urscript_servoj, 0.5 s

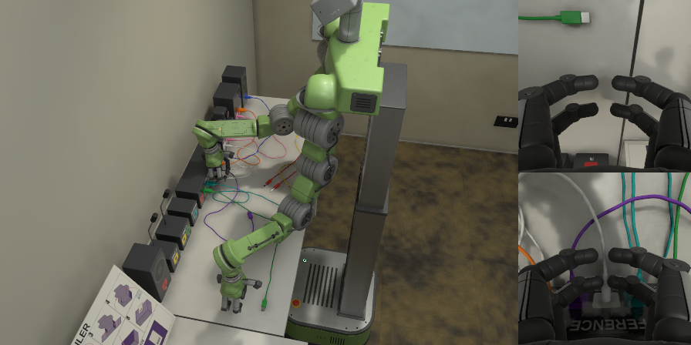R joints -20 17 26 51 135 134 61, 495 -26 894, -21 0 -98, 0 100 0, 10, tips 19 -14 130, 18 12 130, -18 10 131, -18 -9 130. L joints 61 -1 25 86 124 143 -26, 275 544 925, 0 0 -100, -1 100 0, 13, tips 19 15 130, 18 -15 131, -18 -15 130, -18 15 131. Torso joints 826. Base. Camera -31 1261 2249, 20 -69 -70, -97 -24 -4
servoj([-0.3466, 0.2945, 0.4574, 0.8940, 2.3564, 2.3352, 1.0643]) # right
rq_move(236) # right
set_thumb([0.019, -0.014, 0.130]) # right
set_index([0.018, 0.012, 0.130]) # right
set_middle([-0.018, 0.010, 0.131]) # right
set_ring([-0.018, -0.009, 0.130]) # right
servoj([1.0585, -0.0233, 0.4434, 1.5065, 2.1606, 2.4943, -0.4614]) # left
rq_move(228) # left
set_thumb([0.019, 0.015, 0.130]) # left
set_index([0.018, -0.015, 0.131]) # left
set_middle([-0.018, -0.015, 0.130]) # left
set_ring([-0.018, 0.015, 0.131]) # left
set_torso([0.826])
set_base([0.000, 0.000, 0.0000])

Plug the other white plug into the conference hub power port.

servoj([-0.3474, 0.2964, 0.4582, 0.8933, 2.3553, 2.3356, 1.0646]) # right
rq_move(224) # right
set_thumb([0.019, -0.016, 0.131]) # right
set_index([0.018, 0.015, 0.131]) # right
set_middle([-0.018, 0.018, 0.131]) # right
set_ring([-0.018, -0.016, 0.130]) # right
servoj([1.0601, -0.0239, 0.4439, 1.5069, 2.1609, 2.4947, -0.4631]) # left
set_base([0.000, 0.000, 0.0001])
